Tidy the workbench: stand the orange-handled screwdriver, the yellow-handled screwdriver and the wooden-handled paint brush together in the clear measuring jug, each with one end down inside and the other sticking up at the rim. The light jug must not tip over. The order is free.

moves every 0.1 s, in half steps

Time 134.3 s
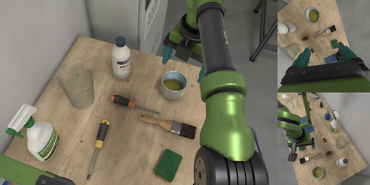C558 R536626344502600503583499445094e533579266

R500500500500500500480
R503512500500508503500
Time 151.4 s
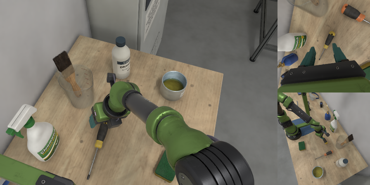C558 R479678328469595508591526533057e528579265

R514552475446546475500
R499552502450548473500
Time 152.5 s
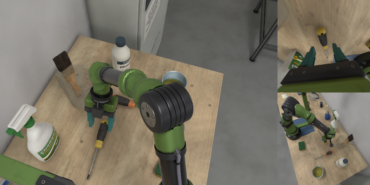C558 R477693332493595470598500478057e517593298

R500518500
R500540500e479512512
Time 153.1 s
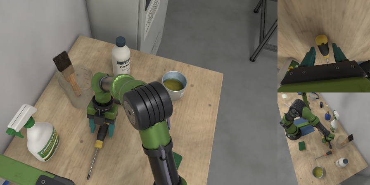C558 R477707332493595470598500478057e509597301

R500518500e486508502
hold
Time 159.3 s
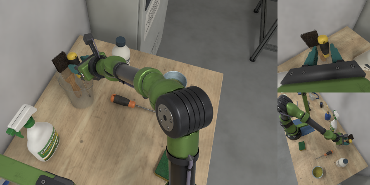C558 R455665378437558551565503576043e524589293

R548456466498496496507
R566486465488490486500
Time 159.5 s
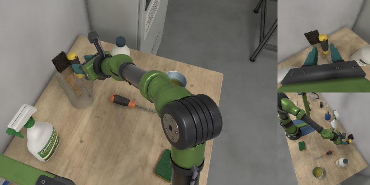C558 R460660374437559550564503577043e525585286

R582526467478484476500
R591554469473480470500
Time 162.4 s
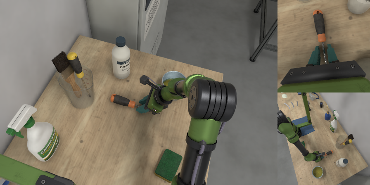C558 R511708360451586516530500595019e539597304

hold
hold
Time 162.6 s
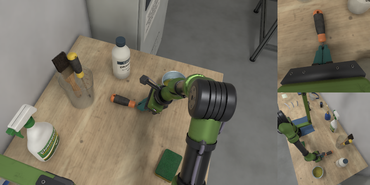C558 R511708360451586516531500595005e539597304

hold
hold
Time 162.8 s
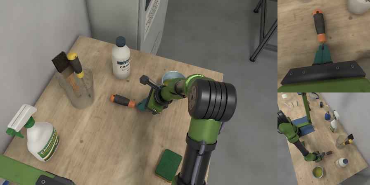C558 R511708360451586516531500595005e539597304

R500480500
R500454500
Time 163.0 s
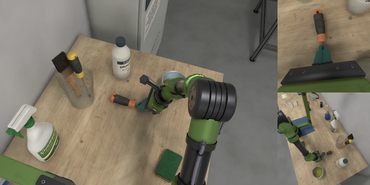C558 R511707360451586516530500595005e539596303

R496426499497504500500
R491406496493512502500
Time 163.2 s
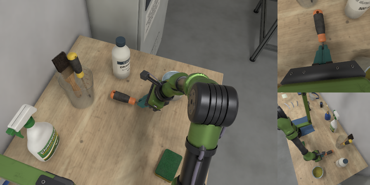C558 R511699360451586516532500595005e537592299

R483398490482530507500
R472398484473546510500
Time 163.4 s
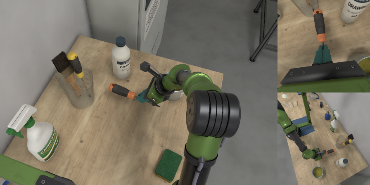C558 R509688359451586516541506591005e534588291

R466406482466558512500
R462414481463564512500
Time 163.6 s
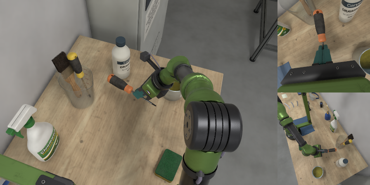C558 R506678357451586516558519579005e532584284

R460418480462568514500
R460420477462568514500
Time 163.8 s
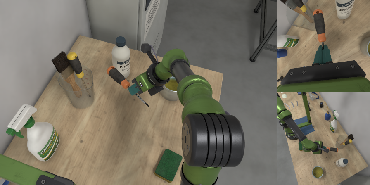C558 R502669355452586516575531559005e530582278

R460424480461568516500
R459428484462566517500
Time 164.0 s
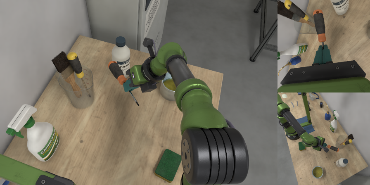C558 R497660353451586516584542533005e529580272

R456432489462566517500
R452440494462566517500
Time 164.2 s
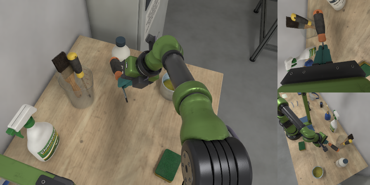C558 R493653351450585516587550506005e529580268

R451448498464568518500
R449454502464568521500
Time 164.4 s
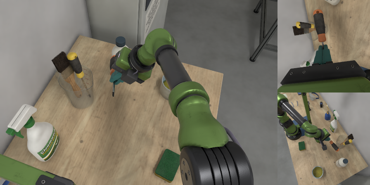C558 R487647351449584517582554478005e529579266

R447460508465566524500
R445468514465564524500
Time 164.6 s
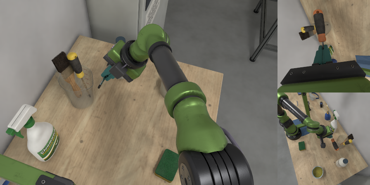C558 R482643351447583519568555452005e528579266

R443476520464564525500
R440482523464564528500
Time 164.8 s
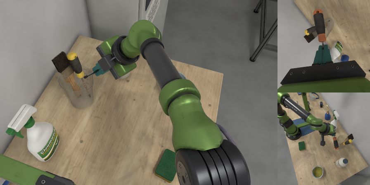C558 R475640353445581521550552430005e527580267

R440488527466564529500
R438494529464562531500
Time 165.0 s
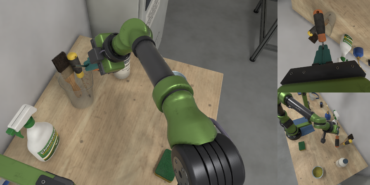C558 R469639356442578524526546415005e526580270

R439496532463560532500
R438496533462558534500
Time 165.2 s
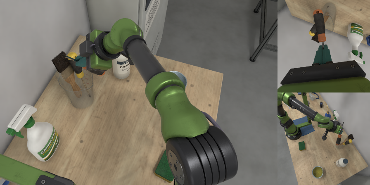C558 R462638359438574527501535406005e525581273

R439496532462556534500
R443498530463552532500
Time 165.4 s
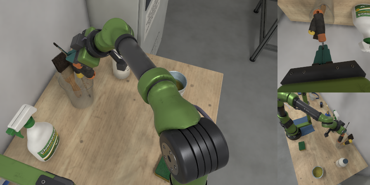C558 R455638363435570530477519405005e523582276

R458498523471538526500
R471498516481526518500
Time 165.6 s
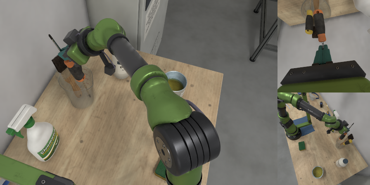C558 R450638365433568531462505408005e521583279

R487498508491514508500
hold
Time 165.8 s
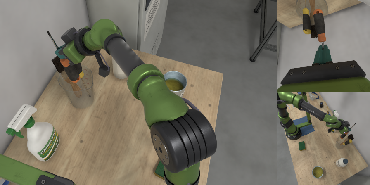C558 R448638366433566533456500410005e520583279

hold
hold
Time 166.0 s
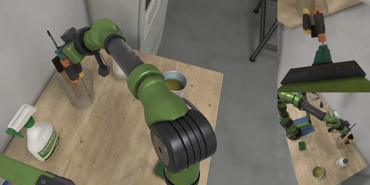C558 R448638366433566533456500410005e520583279

R500518500
R499538502
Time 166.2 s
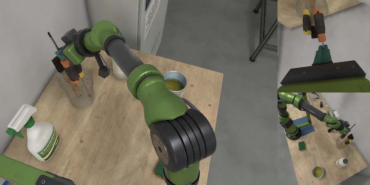C558 R448640366433566533456500410005e520583279

R498562503
R496578502
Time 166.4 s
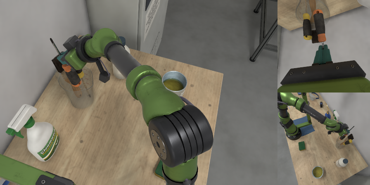C558 R448648367433566533456500410005e520584281

R497588500
R499590502
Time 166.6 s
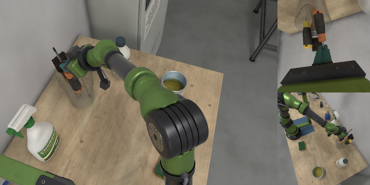C558 R448657367433566533456500410005e519585285

R498588503
R496582502
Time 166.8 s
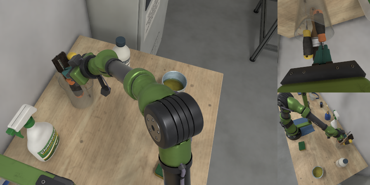C558 R447667367433566533456500410005e518587289

R497566500
R498550499
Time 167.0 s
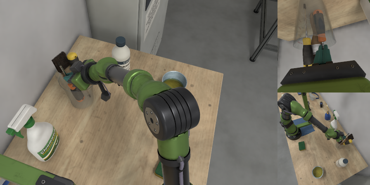C558 R447673367433566533456500410005e518590293

R502536501
R500526500500500500510
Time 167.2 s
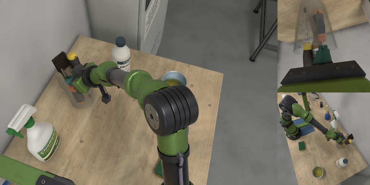C558 R447677367433566533456500410005e518591296

R500514500
R500504500
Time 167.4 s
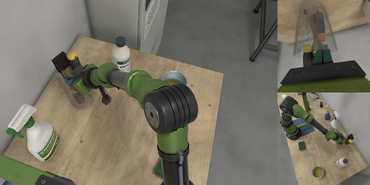C558 R447678367433566533456500410014e518592297

hold
hold
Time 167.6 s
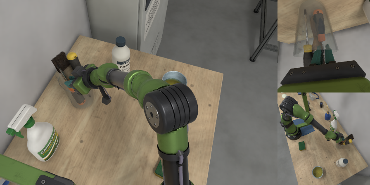C558 R447678367433566533456500410015e518592297

hold
R509484494
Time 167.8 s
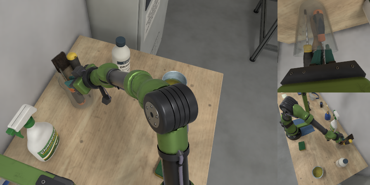C558 R447678367433566533456500410015e518592297

R521466488
R536448482
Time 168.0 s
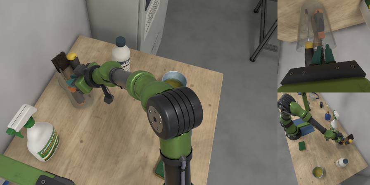C558 R450673366433566533456500410015e520590294

R544436478498500499540
R545424474496500492540
